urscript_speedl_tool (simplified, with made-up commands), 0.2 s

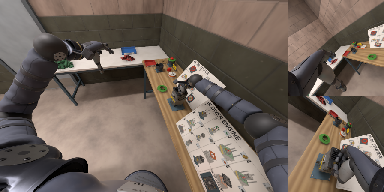R 278 524 536, 1 100 0, 5 0 100, 1, tips 18 35 107, 19 55 108, 7 45 70, -10 41 62, -22 41 56. L -189 230 460, 17 88 44, -32 47 -83, 96, tips 15 13 123, 24 -106 124, 6 -106 126, -10 -40 66, -22 -39 60. Base. Camera 1556, 0 72 69, 100 0 0

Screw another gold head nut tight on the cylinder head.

right: speedl(in_tool([0.000, 0.000, 0.000, 0.00, 0.00, 0.00]), a=5)
right: rq_move(242)
right: set_thumb([0.004, -0.012, -0.005])
right: set_index([-0.002, 0.022, -0.004])
right: set_middle([0.000, 0.000, 0.000])
right: set_ring([0.000, 0.000, 0.000])
right: set_little([0.000, 0.000, 0.000])
left: speedl(in_tool([0.000, 0.000, 0.000, 0.00, 0.00, 0.00]), a=5)
left: rq_move(0)
left: set_thumb([0.000, 0.000, 0.000])
left: set_index([0.000, 0.000, 0.000])
left: set_middle([0.000, 0.000, 0.000])
left: set_ring([0.000, 0.000, 0.000])
left: set_little([0.000, 0.000, 0.000])
set_base([0.000, 0.000, 0.00])
